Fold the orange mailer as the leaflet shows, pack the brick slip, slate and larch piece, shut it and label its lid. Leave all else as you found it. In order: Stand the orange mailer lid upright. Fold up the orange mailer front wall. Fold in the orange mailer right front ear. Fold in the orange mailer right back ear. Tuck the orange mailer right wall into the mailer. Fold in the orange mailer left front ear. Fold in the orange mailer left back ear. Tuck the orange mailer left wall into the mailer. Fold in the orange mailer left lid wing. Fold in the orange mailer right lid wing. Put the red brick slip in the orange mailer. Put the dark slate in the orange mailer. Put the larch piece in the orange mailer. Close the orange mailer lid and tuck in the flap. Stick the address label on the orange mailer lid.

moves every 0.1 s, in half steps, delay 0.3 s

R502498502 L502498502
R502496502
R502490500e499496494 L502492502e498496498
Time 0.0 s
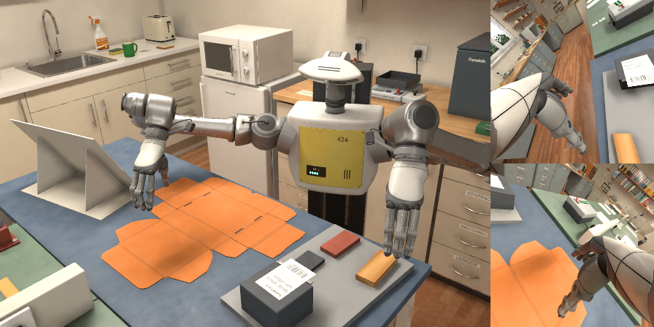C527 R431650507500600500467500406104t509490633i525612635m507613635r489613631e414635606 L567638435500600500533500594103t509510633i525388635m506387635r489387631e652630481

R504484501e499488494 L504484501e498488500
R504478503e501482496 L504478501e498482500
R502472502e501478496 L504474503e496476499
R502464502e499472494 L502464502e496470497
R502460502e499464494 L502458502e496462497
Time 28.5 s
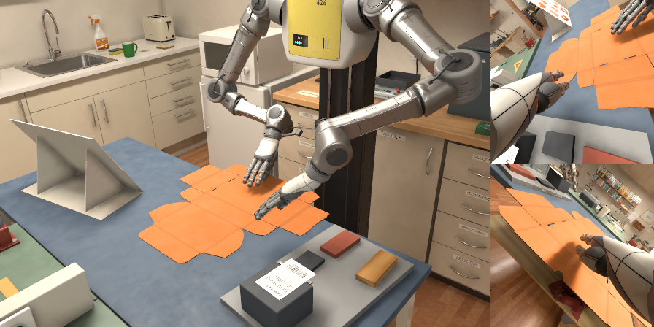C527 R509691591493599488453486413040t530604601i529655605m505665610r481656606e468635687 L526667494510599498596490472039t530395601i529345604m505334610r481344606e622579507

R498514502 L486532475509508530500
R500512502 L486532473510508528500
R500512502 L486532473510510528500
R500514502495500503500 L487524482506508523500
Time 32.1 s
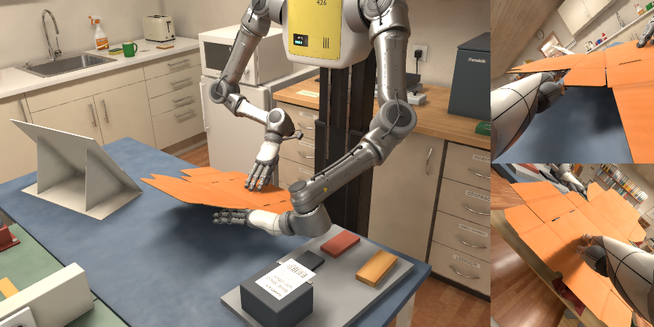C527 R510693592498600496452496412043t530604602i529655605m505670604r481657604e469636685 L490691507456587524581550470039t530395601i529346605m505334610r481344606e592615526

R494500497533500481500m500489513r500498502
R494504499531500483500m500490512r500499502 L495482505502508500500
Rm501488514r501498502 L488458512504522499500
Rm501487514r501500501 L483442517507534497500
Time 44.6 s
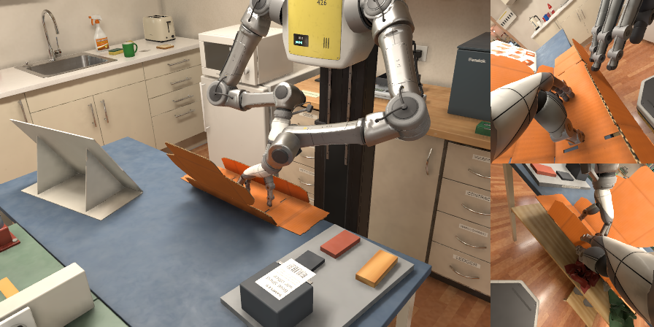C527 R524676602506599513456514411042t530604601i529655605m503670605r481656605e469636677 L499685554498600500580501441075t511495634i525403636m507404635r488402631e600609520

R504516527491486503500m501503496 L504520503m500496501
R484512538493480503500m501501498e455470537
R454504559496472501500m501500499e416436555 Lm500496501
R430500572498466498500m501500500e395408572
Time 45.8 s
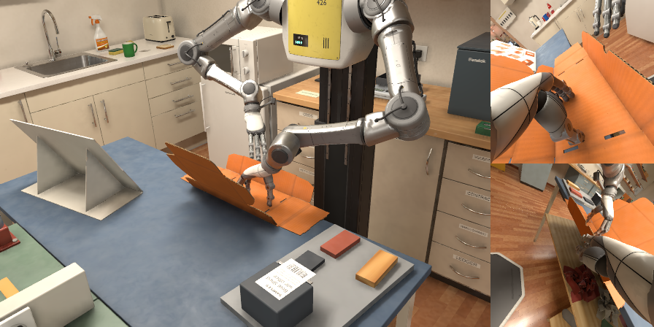C527 R499680637499600500512500401037t530604601i529655605m505659618r481656605e437593715 L499685554499600500580501441075t511495634i525404636m506404635r488402631e600609520

Rm500500499
hold
Li500500499
R500500498m500505494
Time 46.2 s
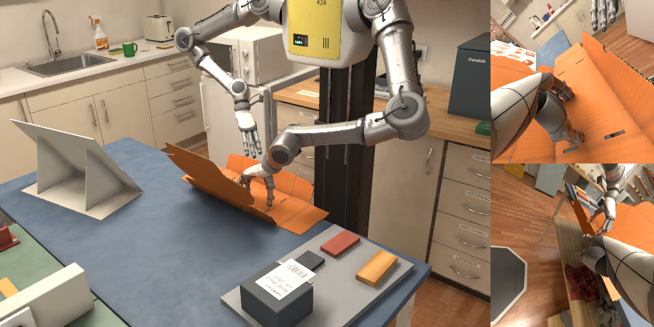C527 R495680640500600500518500402039t530604601i529655605m505663614r481656605e436588719 L499685554499600500580501441075t511495634i525404636m506404635r488402631e600609520

R501500494 Lm501495502
hold
Lt501491501i500500501
hold
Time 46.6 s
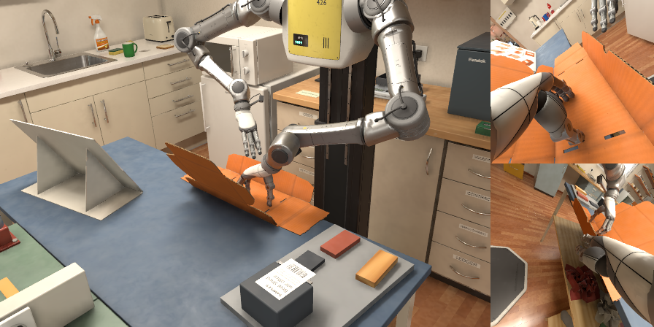C527 R495680640500600500518500402038t530604601i529655605m505662615r481656605e436588718 L499685554499600500580501441075t511495634i525404635m506404635r488402631e600609520

Rm500499500 Lt501491500
hold
Rt498493508i500495505
Rt492464527i498484516m500490506r502495506
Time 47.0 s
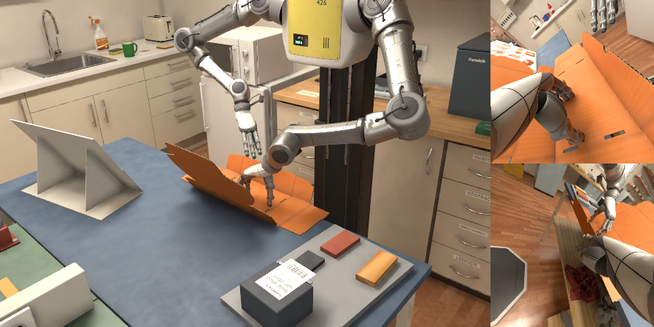C527 R495680640500600500518500402038t530604601i529655605m505662615r481656605e436588718 L499685554499600500580501441075t511495634i525404636m507404636r488402631e600609520

Rt485427536i497474522m501474514r504482516
Rt482404525i497467523m501459516r506474519 Lm501494501
Rt486418507i498476514m501469510r506472517
Ri499482508m501483504r504475511
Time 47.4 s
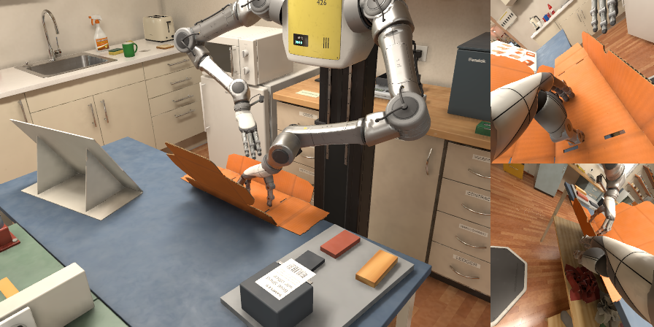C527 R495680640500600500518500402055t523573626i527641619m505648626r483650612e436588718 L499685554498600500580502441075t511495634i525404636m507404636r488402631e600609520

Rt497479495m501492500r502483506
Rt499493498m500495500
R498500498r500496501
R489500492500498500500
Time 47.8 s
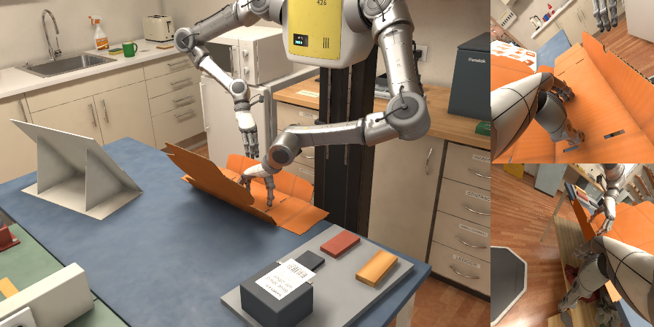C527 R495680640500600500518500402104t509493634i525610636m507616635r489617630e436588718 L499685554498600500581501441075t511495634i525404636m507403635r488402631e600609520

R480500487 Lt501491501
R465504480500490500500
R451510476500482500500 Lm500495501
R443512475500478500500
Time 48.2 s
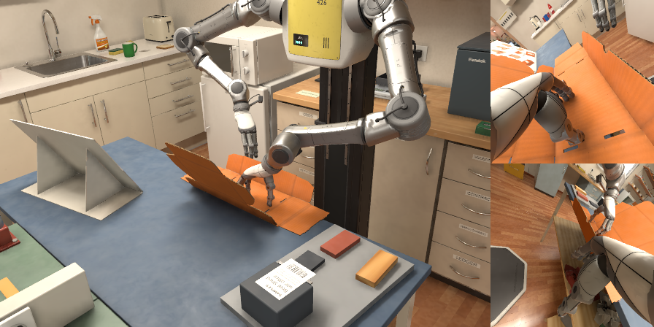C527 R494681639500600500518500402104t509490633i525608636m506613635r489613631e435588717 L499685554498600500581501441075t511495634i525404636m507403635r488402631e600609520

R443512475500476500500
R446504471500476498500
R449496463503476494500
R450490457503478492500
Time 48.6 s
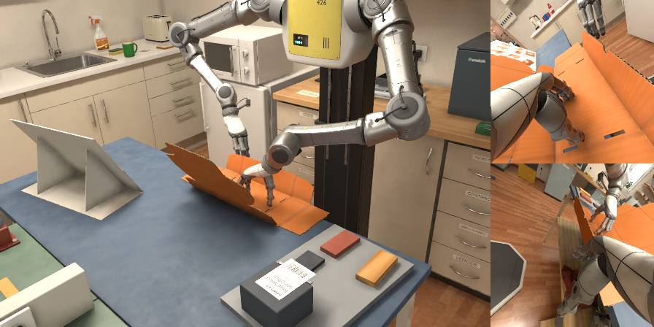C527 R482683633500600500533500406104t509490633i525608636m506613635r489613631e431581712 L499685554499600500580501441075t511495634i525404636m506403635r488402631e600609520

R451488455503478492500 Lt502491500
R460488449505476495500
R471486443505476495500r499501500 Lm501495501
R478486438505478495500
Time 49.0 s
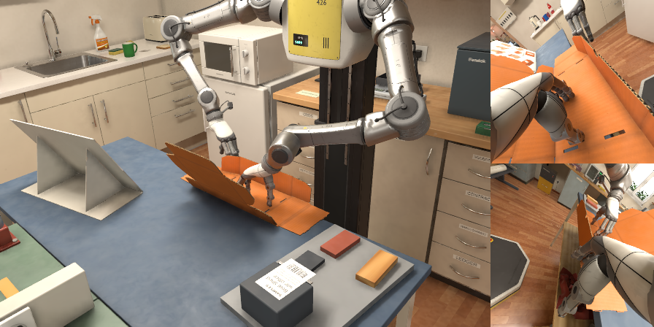C527 R471682625504600502549499413104t509490633i525608636m506613635r489612632e425573700 L499685554499600500580501441075t511495634i525404636m506403635r488402631e600609520

R482486438505478495500r499502499
R496486426507476493500e496480390
R516488413507476493500e503486379
R538498429505482497500
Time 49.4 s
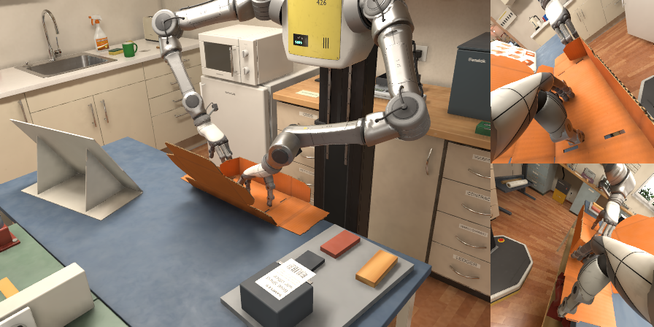C527 R466679614507600505563499423104t509490633i525608636m506612636r488613631e421566681 L499685554499600500580501441075t511495634i525404636m507403635r488402631e600609520

R549508459502488500500r500499500 Lt502490501
R515502496497498504500i500507498
R468490523493506507500i500508498
R460492544490510509500i500507498 Lm500496501
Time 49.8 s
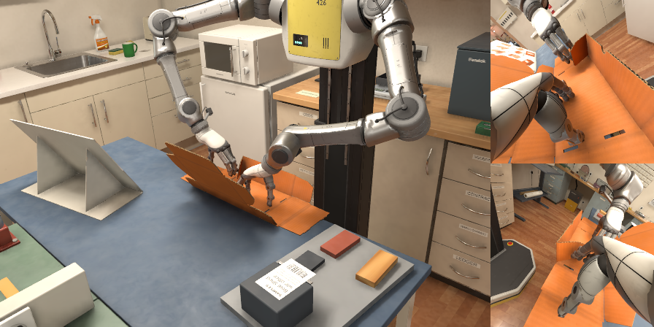C527 R472679600509599510573500432104t509490633i525607637m506613635r488614631e422565661 L499685554499600500581501441075t511494634i525404636m507403635r488402631e600609520

R479504553490512509500i501504498
R493512558490514509500i501503499 Lm500496501
R495512556492516509500i501501500
R484506536495522505500i500498501
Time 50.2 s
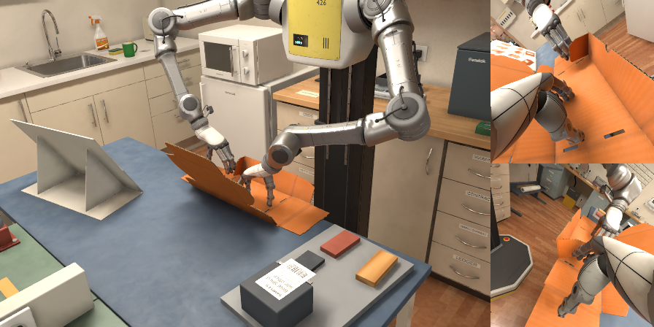C527 R467677606505600505570500429104t509490633i524613634m506613635r488613631e421564670 L499685554499600500580501441074t511494634i525404636m507403635r488402631e600609520

R469498513498528502500 Li500499499m500496501
R462496500498530500500 Lt501491500
R460496498498532500500
R460496498500532500500
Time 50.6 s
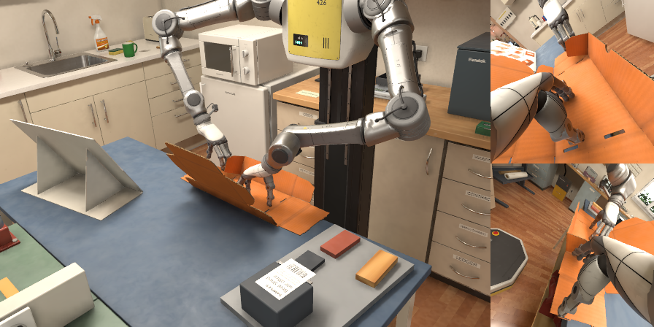C527 R463679615500600500557500418104t509490633i525614634m506613635r488613631e422568689 L499685554499600500580501440074t511494634i525404636m506403635r488402631e600609520

R462494498500532500500 Li500500501m500496501
R462494498498532500500
R462494498498532502500
R462494498498532502500
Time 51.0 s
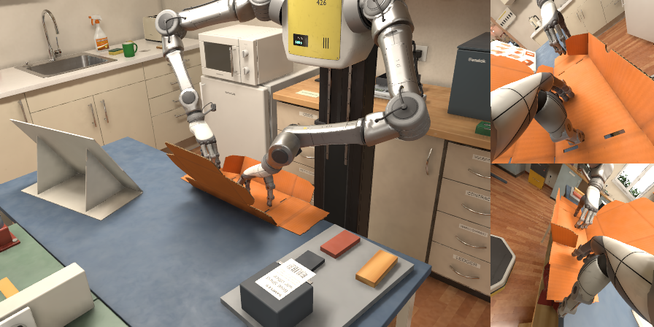C527 R454678614501600500536499407104t509490633i525613635m506613635r488613631e423570697 L499685554499600500580501440075t511495634i525403635m506403635r488402631e600609520

R461494494498530500500
R454498474498518500500 Lm501497501
R445502453
R439502437498498502500 Li500501499
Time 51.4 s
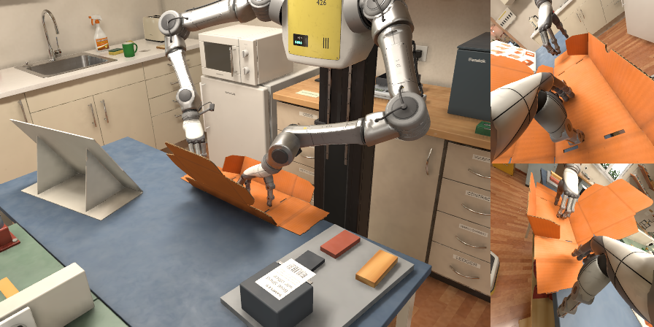C527 R446677614501600498513498401104t509490633i525613635m506613635r488613631e425572704 L499685554499600500580501440075t511495634i525403636m506403635r488402631e600609520

R438502435496496501500
R437502437
R443500440496498499500
R472504451498500488500 Li500499501
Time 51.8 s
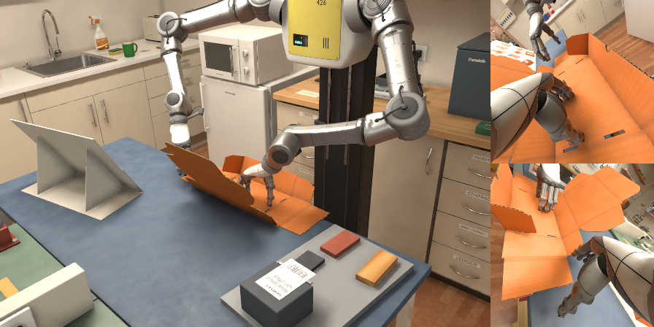C527 R433678602501600496512496401104t509490633i525613635m506613635r488613631e423572694 L499685554499600500580501441075t511495634i525404635m507403635r488402631e600609520

R505510466499504471500
R523514473500506464500
R526514476500506464500e507530467 Lm500497502
R526514476500506464500e509534467 Li500501500
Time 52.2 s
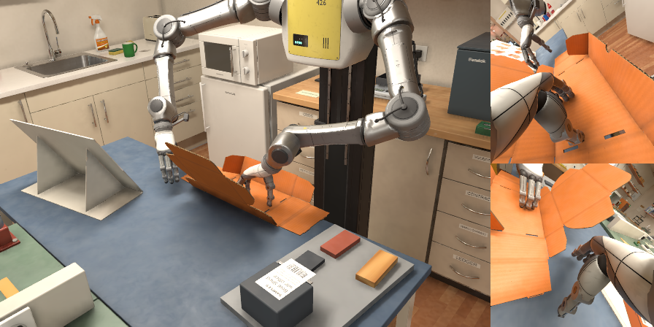C527 R427679592511599495512494401104t509490633i525613635m506613635r488613631e422574684 L499685554499600500581501441075t511495634i525403636m507403635r488402631e600609520

R528516480500504465500e510534465
R523508494498500488500e506518491
R518498513496494513500e502502527 Lt502490501
R516492527494492525500
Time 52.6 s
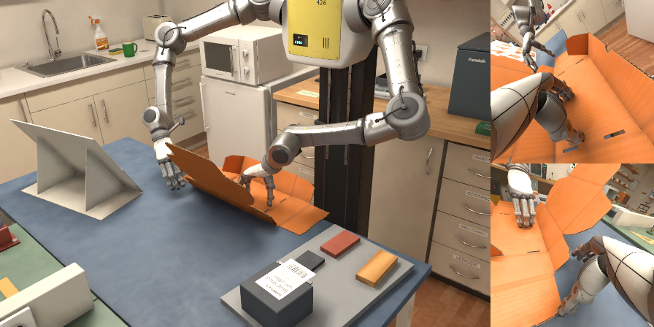C527 R434682587537593494506491401104t509490633i525613635m506613635r488613631e424580677 L499685554498600500580501441075t511495634i525404636m506403635r488402631e600609520

R513492531493490529500
R514494529493490529500i500499500
R516494525493490529500
R516494527494490527500
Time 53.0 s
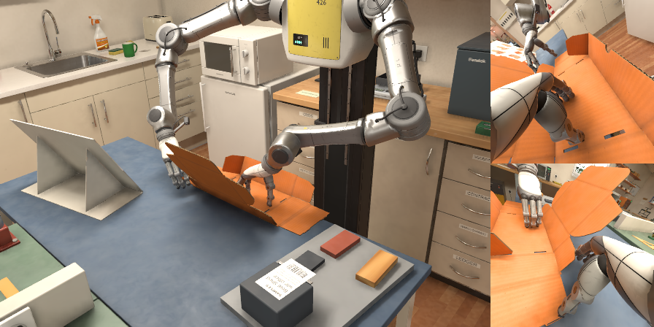C527 R437681591524597492513489401104t509490633i525613635m506613635r488613631e424580685 L499685554498600500580501440075t511495634i525404636m506404636r488402631e600609520

R516494525494488527500
R522496512492482525500 Lm500496501
R529494497491472521500
R534494487489468518500
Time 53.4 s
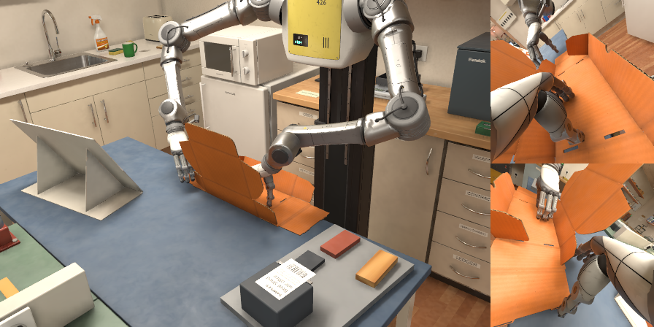C527 R439680596504599488522488403104t509490633i525613634m506613635r488613631e426580694 L499685554498600500580501440075t511495634i525404636m506404636r488402631e600609520

R535494483491468517500
R535496481502470511500
R534496479516474503500 Lt502489500m501496501
R532494477523476498500
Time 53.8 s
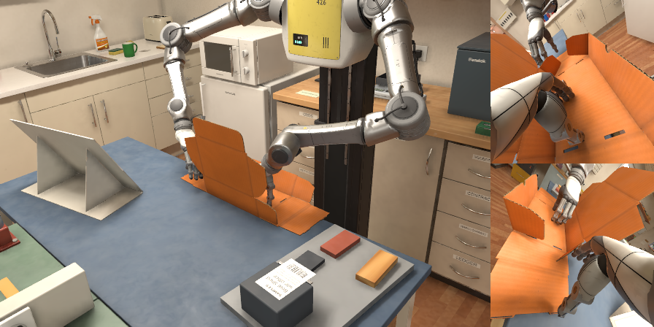C527 R445679594492598481544486411104t509490633i524611635m506613635r488613631e426582694 L499685554499600500580501440075t511495634i525404636m506404635r488402631e600609520

R532494477525478498500
R530496480513484504500m501503499
R529498484500490512500r501502500
R529502486492492515500r501503500
